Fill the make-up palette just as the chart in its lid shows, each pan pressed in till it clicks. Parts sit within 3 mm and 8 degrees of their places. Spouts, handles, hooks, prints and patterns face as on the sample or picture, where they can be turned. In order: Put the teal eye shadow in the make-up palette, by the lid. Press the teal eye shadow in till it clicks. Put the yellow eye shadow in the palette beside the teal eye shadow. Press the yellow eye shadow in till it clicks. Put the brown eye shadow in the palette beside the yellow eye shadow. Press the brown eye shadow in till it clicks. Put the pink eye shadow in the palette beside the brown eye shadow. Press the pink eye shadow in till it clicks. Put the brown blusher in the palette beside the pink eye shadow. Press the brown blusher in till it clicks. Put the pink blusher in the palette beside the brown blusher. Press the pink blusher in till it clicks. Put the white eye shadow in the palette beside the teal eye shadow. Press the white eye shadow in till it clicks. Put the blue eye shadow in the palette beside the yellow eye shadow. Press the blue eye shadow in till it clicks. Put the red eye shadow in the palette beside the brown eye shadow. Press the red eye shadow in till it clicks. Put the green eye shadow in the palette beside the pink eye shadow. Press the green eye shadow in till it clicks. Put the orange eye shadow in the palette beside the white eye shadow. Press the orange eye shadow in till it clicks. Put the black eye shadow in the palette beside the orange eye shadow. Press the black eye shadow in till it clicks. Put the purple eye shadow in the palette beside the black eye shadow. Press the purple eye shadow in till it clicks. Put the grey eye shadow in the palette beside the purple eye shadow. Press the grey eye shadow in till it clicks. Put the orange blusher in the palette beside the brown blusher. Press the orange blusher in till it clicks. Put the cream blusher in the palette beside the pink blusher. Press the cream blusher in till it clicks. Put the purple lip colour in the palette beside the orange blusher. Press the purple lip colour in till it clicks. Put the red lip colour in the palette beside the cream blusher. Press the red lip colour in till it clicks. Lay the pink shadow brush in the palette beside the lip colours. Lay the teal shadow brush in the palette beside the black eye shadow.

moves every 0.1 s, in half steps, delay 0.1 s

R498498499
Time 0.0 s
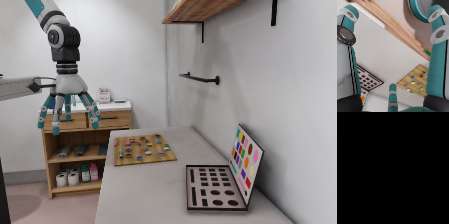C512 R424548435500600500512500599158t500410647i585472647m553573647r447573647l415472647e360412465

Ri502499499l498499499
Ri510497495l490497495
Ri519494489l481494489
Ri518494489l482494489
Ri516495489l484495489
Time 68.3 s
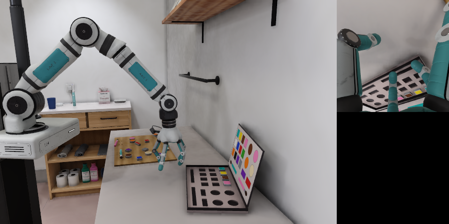C512 R498607501504600500600496494076t500454646i610465632m527537647r473537647l389464631e423476489

R405498560
R406498558501500503500
R406498558
R405498560501500503500
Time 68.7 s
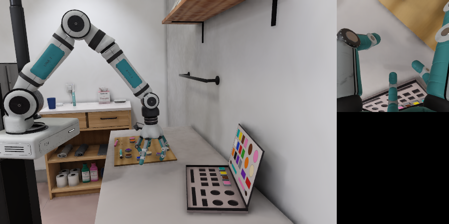C512 R478607514503600499600497494078t500453646i610465632m528538647r473538647l389464631e413468495

R405498560
R405500560
R408500559501500503500
R413498555
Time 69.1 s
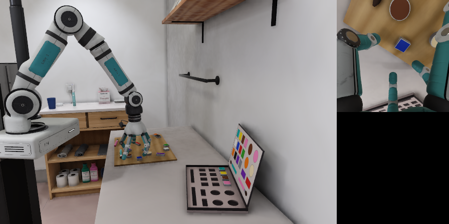C512 R458607528502600499600498494078t500453646i610465632m528538647r473538647l389464631e403463500

R421498548
R434500541503500504500
R450502532
R466502520
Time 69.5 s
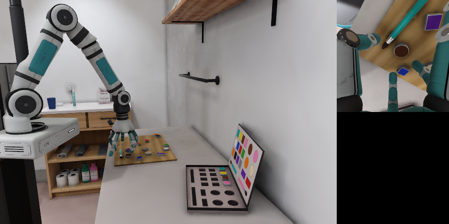C512 R442607539500600500600500494078t500453646i610465632m528538647r473538647l389464631e395461504

R478500511
R489500503
R497500501
hold
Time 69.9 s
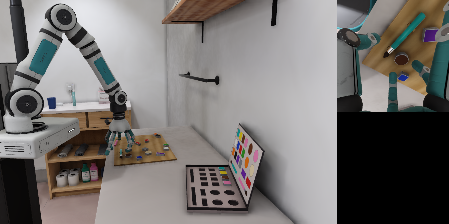C512 R438608541500600500600500494078t500453646i610465632m528538647r473538647l389464631e393461506

hold
hold
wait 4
R500516496
R502532496
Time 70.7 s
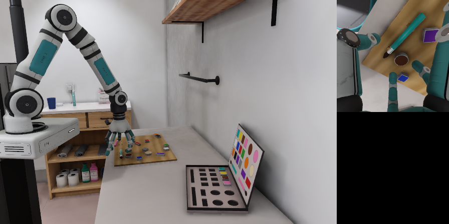C512 R439608541500600500600500494078t500453646i610465632m528538647r473538647l389464631e394461506

R501534498
R499524497t500501500i503499497m499499500r501498500l498499498
R499514497t500505500m497496500r503495500
R499506497t500508500m495493500r505493500
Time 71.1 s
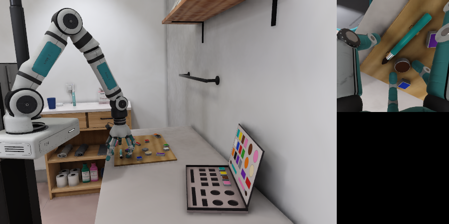C512 R439614541500600500600500494078t500453646i610465632m528538647r473538647l389464631e398464509

R498502499t500510500m494491500r506491500
R498500499t500502500i502499498m498498500r501498500l499500499
Rt500502499i500500499m499499499r501498499l501500501
Rt500503499i499500500m498498499r503498499l502500502
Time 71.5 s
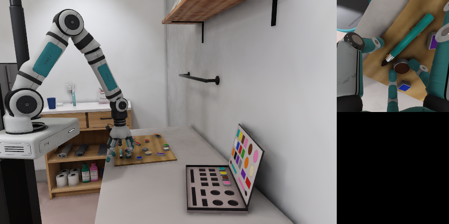C512 R439616541500600500600500494060t500462646i610465632m523531647r477531647l389464631e399465510

Ri499500501r503497499l502500502
hold
Rl502501501
R498490499i501500499
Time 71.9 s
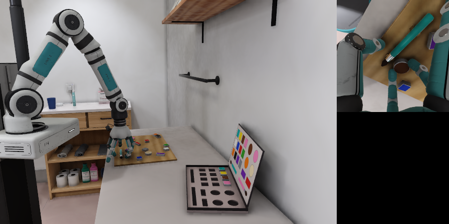C512 R439616541500600500600500494057t500465645i607465635m523530646r478529646l391464633e399465510

R499480497
R504470493
R511464488i499500501
R525468475i498501502
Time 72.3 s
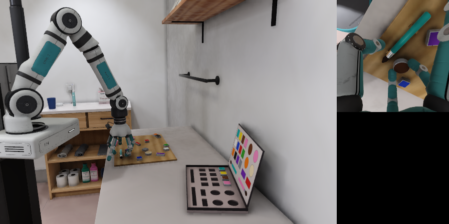C512 R440612541500600500600500494056t500465645i607465634m523529646r478529646l397466637e397463508

R544478462i498500501
R561490447i500500499
R574496436
R579498432
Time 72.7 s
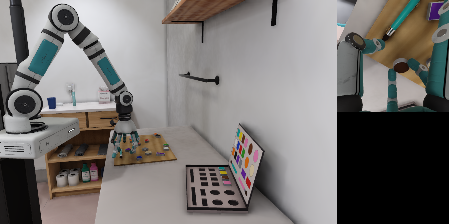C512 R449607533500600500600500494056t500465645i604466637m523529646r478529646l397466638e398462502

R582498431
R582498431
R580498430
R579498432
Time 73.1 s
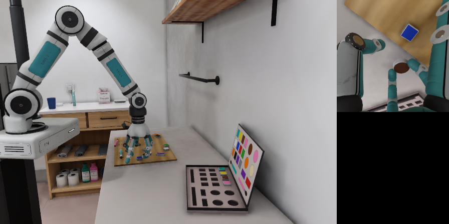C512 R466607518499600501600501494056t500465645i603467638m523529646r478529646l397466638e407465496

R579498432
R582498431
R582498431
R579498432
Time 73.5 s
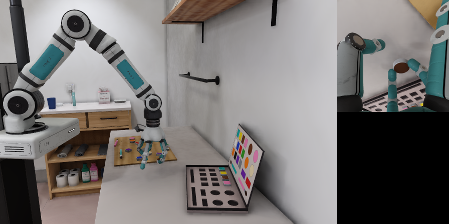C512 R482608505499600501600501494056t500465645i603467638m523529646r478529646l397466638e416470490

R579498432
R580498430
R580498430
R579498432
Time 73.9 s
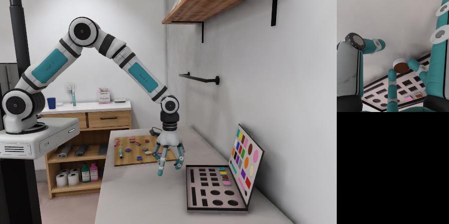C512 R499607490499600500600501494056t500465645i603467638m523529646r478529646l397466638e425478484

R581498433
R581498433
R580498430
R579500432
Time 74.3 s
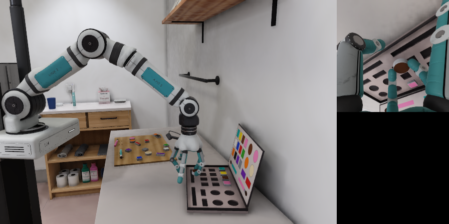C512 R519607473499600500600501494056t500465645i603467638m523529646r478529646l397466638e434489477

R575502434
R569506442
R560510449
R547512460
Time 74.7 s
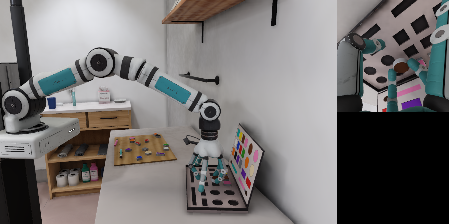C512 R536608458499600500600501494056t500465645i603467638m523529646r478529646l397466638e443506470

R533514470
R517510482
R508508490
hold
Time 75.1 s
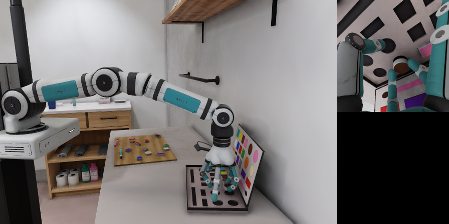C512 R544612452499600500600501494056t500465645i603467638m523529646r478529646l397466638e447520467

hold
hold
hold
R498498499
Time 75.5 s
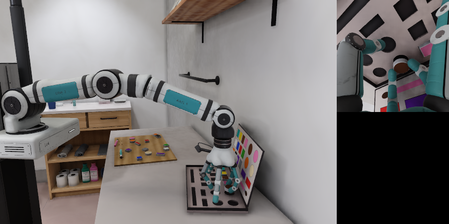C512 R544612451500600500600500494056t500465645i603467638m523529646r478529646l397466638e447521467

hold
hold
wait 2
R497502501
R497508501
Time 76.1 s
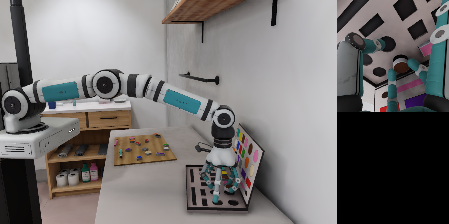C512 R544612451500600500600500494056t500465645i603467638m523529646r478529646l397466638e447522467

R498510499
R498508499
R496506498
R496506500
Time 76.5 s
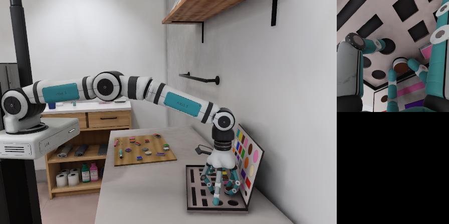C512 R544615451500600500600500494056t500465645i603467638m523529646r478529646l397466638e447523467

hold
hold
hold
hold
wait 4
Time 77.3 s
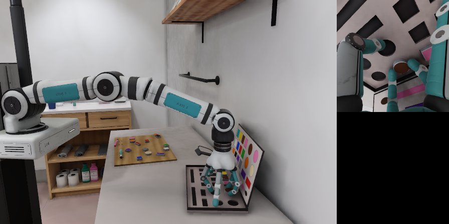C512 R544616451500600500600500494056t500465645i603467638m523529646r478529646l397466638e448523467

hold
R496498500t500499500i504499497l496499497
Rt500498501m498500500r501500500l493498494
Rt500494501m501503500r499504500
Rt500491501i507498494m503506500r496507500l493498494
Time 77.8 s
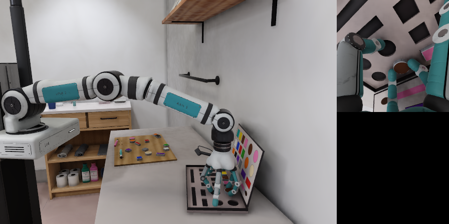C512 R544616451500600500600500494057t500464646i606466636m523530646r477529646l394466635e447523467

Ri507498494m503507500r496508500l493498494
Rt500495500i504498496l493498494
Ri503499497r499502500l497499497
R496496498t500502500m499499500r501499500
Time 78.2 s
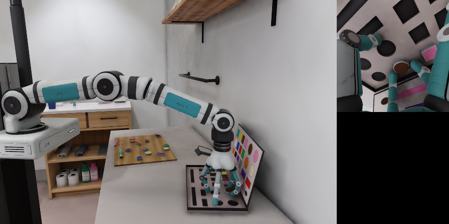C512 R544616451500600500600500494072t500456647i611464631m526536646r474536646l388464630e447523467

R496486498t500506500m497495500r503495500
R498476499t500509500m495492500r505493500
R498478499t500511500m494491500r507491500
R500488500499500497500t500511500m494491500r507491500
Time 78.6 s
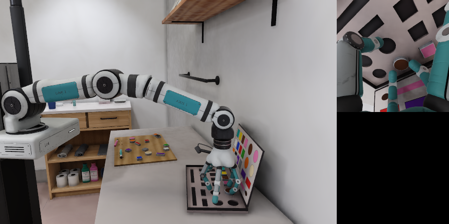C512 R544613451500600500600500494061t500462646i610464632m523531646r477532646l390464631e447521467

R500494500500500496500t500511500m493491500r507491500
R500496500500500496500t500511500m493491500r507491500
R501496498500500496500t500505500m494491500r506491500
R501496498t500505500m497496500r503496500
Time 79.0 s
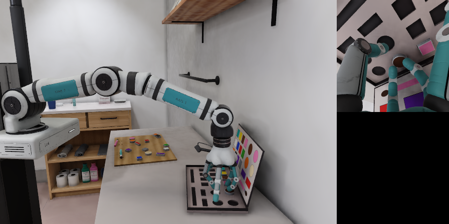C512 R545612451503600500600497494035t500476647i610464632m515521647r485522647l390464632e447519467

R501496498500500496500t500501500
R501498498t500504499i501499499m499499499r501499499l499499499
R501498498499500497500t500501500i502499498m499499500r501499500l498499498
R501502498499500497500t500502499m499498499r501498499
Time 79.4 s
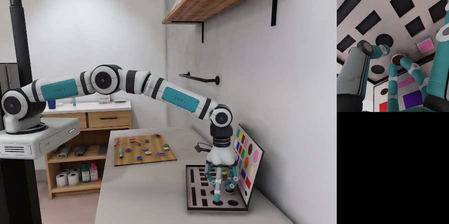C512 R546612451505600500600495494027t500479646i611464631m513518646r487518646l390464631e446518467

R502502501t500501499i499500500l501500500
R502502501t500500501i502500498m500499500r500499500l498499498
R501502498t500501500i501500499m499499500r501499500l499500499
R501502498i501500499l499500499
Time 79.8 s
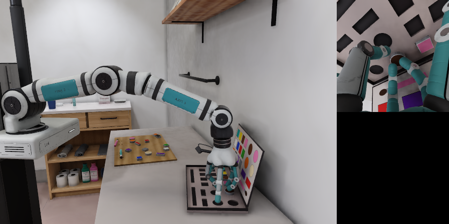C512 R546613451506600499600494494025t500480646i609465633m512517646r488517646l390464632e446518467

R499504497t500499500i503499498m500500501l498499498
R498512499i504499496r500500501
R496524500t500499501i504499496
R491536500i503499497
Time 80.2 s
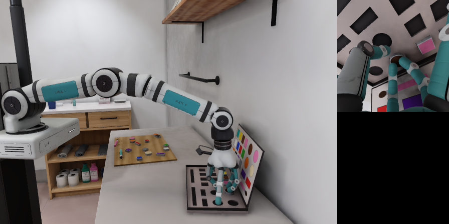C512 R547614451506600499600494494023t500479646i611464631m512515646r488515646l388463629e447520467

R487550499
R484558500m500503502r500503502
R483560502r500505503
R481558501m500506504
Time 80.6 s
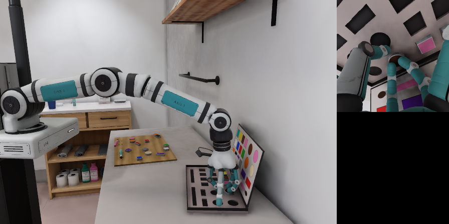C512 R548615451510599499599490494021t500480647i613464629m512513643r488512644l387463629e447520467

Rm500507505r500507505
Rm500508505r500508505
R481556501m500508506r501509506
R481544501m500509506r501510506
R481528501m500510506r501510506
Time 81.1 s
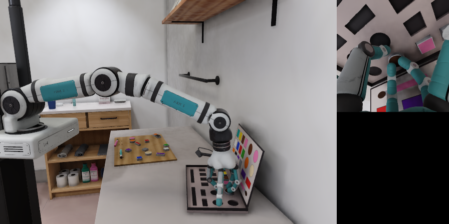C512 R548615451510599499599490494021t500479647i613464629m512513644r488513644l387463629e447520467

R484506500r501510505
R487482502t500498499m502509504r499510504
R486466508502502505500t500495500m504511503r497511503
R482454520501504503500t500491500m506507500r494508500
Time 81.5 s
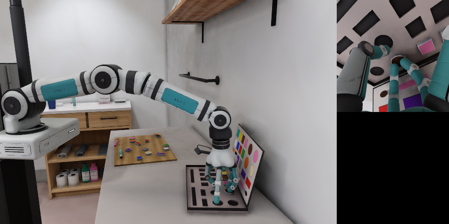C512 R546612452506600499600494494032t500479646i613464629m512522649r488523649l387463629e446517467

R467466539500506500500t500489500m507504498r493504498
R454484559500506500500t500489500m507503497r493503497
R442496575501508503500t500489500m507505498r493505498
R438498587501508503500t500489500m507508499r493507499
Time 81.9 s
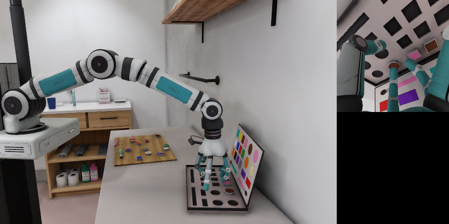C512 R540607460506600499599494490049t500468647i613464629m519527648r482528648l387463629e442505471

R434498591502508501500t500489500m507509500r493509500
R431498592502508501500t500492500m505507500r494507500
R432498590502508501500
R434500591501508503500
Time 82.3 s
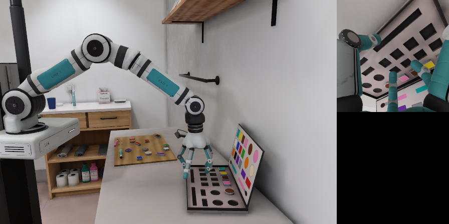C512 R525607482505600499598495483075t500454647i613464629m527537647r473537647l387463629e436491480

R434500591501508503500
R434498591502508501500
R434498591502508501500
R434498591501506503500
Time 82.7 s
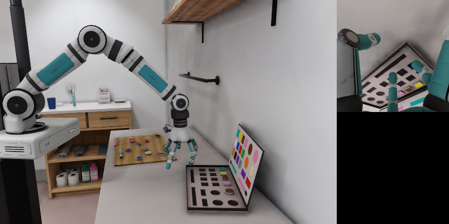C512 R511607503505600499597495477078t500453647i613464629m527538647r472538647l387463629e429483490

R434498591501506503500
R432498590502508501500
R432498590502508501500
R433498593502508501500
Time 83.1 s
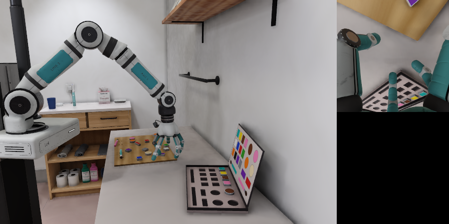C512 R497607523504600499596496472078t500453647i613464629m527538647r472538647l387463629e422478499

R433498593502508501500
R434498591502508501500
R434498591502508501500
R434500591501508503500
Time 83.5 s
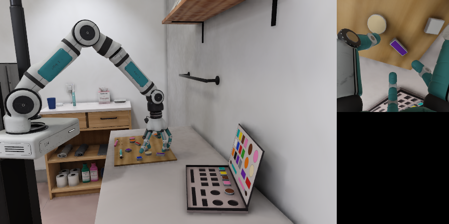C512 R485607542503600499594497466078t500453647i613464629m527538647r472538647l387463629e416475508

R434498591501508503500
R434498591502508501500
R434498591502506501500
R434498591502506501500
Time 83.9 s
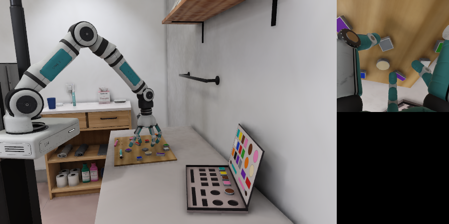C512 R469607565502600499592497460078t500453647i613464629m527538647r472538647l387463629e410475517

R434498591502508501500
R432498590502508501500
R434498591501508503500
R434498591501508503500
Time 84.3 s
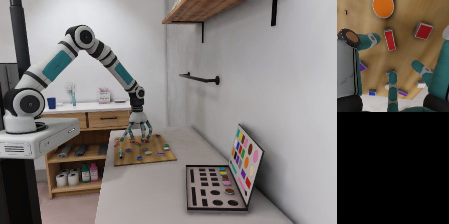C512 R455607585502600499589498455078t500453647i613464629m527538647r472538647l387463629e404477527

R435498589502508501500
R437498584502508501500
R445498575502508501500
R454500563502508501500
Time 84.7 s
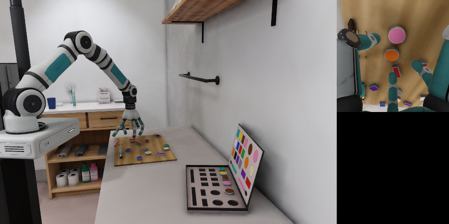C512 R443607603501600499586499450078t500453647i613464629m527538647r472538647l387463629e398481536

R465500547502506501500
R475502532502504501500
R486500517
R492500507500502500500
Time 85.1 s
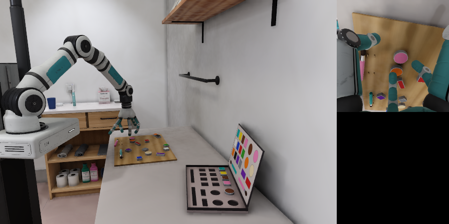C512 R435608615500600500584500446078t500453647i613464629m527538647r472538647l387463629e395485542

hold
hold
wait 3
R502498496
hold
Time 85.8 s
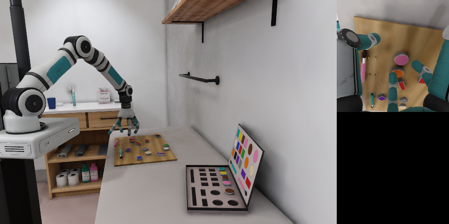C512 R435608616500600500583500445078t500453647i613464629m527538647r472538647l387463629e395485543

R499498497
hold
hold
R498516499
R498532499
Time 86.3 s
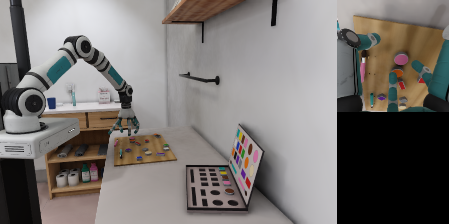C512 R435608615500600500583500445078t500453647i613464629m527538647r472538647l387463629e395485542

R499532497
R499522497t500502500m499498500r501498500
R499514497t500506500m497496500r504495500
R498508499t500509500m495493500r505493500
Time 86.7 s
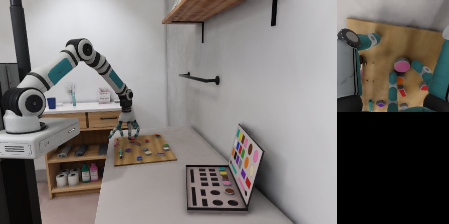C512 R435615615500600500583500445077t500453647i613464629m527538647r472538647l387463629e396489544

R498502499m494492500r507491500
Rt500505500m497496500r503495500
Rt500504500r501498500
Rt500502499i498500502m498499499r502499499l501501501
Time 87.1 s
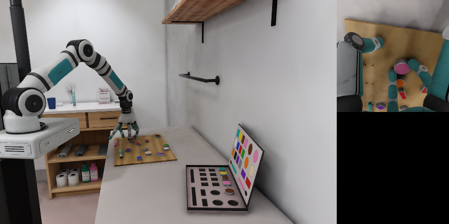C512 R435616615500600500583500445060t500462647i613464629m523530647r477530647l387463629e396489545

R499496497i495501504l503501502
R499488497t500503499i494502505m497497499r503497499l503501503
R499478497l505502504
R503466490502498501500t500502500i496502503r503498499l506502505
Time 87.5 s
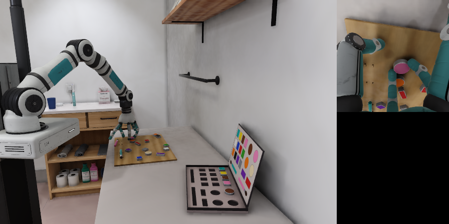C512 R435615615500600500584500445057t500465646i609465633m523530646r477529647l390464631e396489545

R509462480500496500500i497501503l504501503
R523470458500494500500l503501502
R538482439500494500500i498500502
R551490421500494500500i499500500
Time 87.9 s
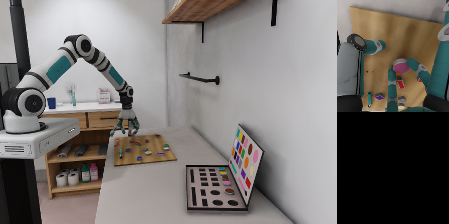C512 R437609611500600500585500447054t500467646i606466635m523528646r477528646l395466635e396484540

R555496409500492500500i501500499l501500501
R559498402500492500500i501500499
R560498400500492500500i499500500
R559498402498492499500
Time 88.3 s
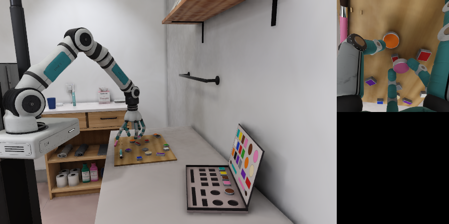C512 R449608592500600501588500452054t500467646i605466636m523528646r478528646l396466636e401478531

R559498402498492499500i499500501
R559498402498492499500
R559498402500494500500
R559498402500494500500
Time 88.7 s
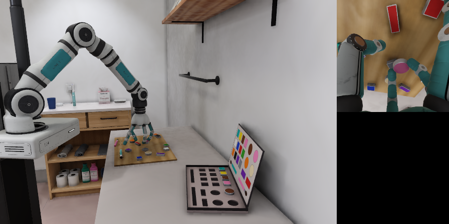C512 R462608570500600500591500458054t500467646i604466636m523528646r477528646l397466637e407474521

R559498402498492499500
R559496402498492499500
R559498402498492499500
R559498402499492497500
